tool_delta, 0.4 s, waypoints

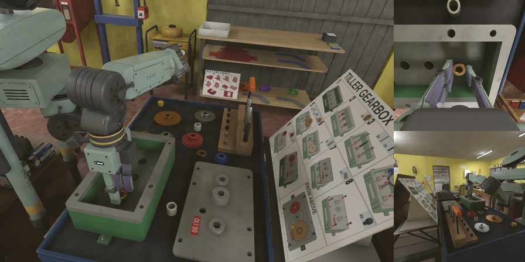R -150 423 351, 1 100 -1, -18 -1 -98, 27. Base. Camera 480, 3 58 81, 100 -6 0

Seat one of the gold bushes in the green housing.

R500500506500500500473 B500500500
